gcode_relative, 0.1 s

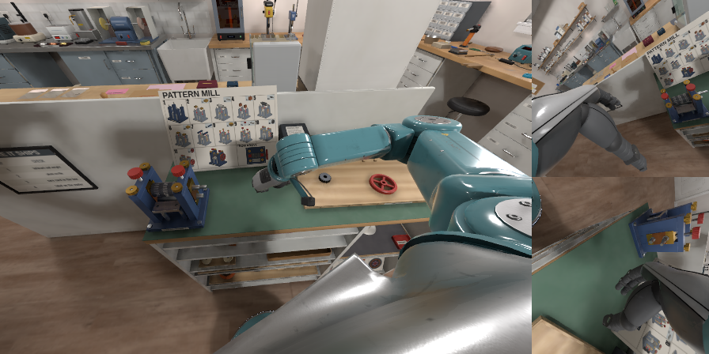R 414 -238 964, 27 -56 -78, 52 77 -36, 52, tips 15 13 125, 24 80 125, 7 80 126. L 413 230 1322, 0 0 -100, -100 0 0, 96, tips 15 12 123, 21 -106 124, 4 -106 125. Base. Head -30 48. Camera 129 -39 1383, 58 -33 -74, -50 -87 0

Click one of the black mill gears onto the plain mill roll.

T1 G91 G1 X-0.6 Y-18.6 Z-1.2 A4.6 B0.6 C-4.8 S51.8
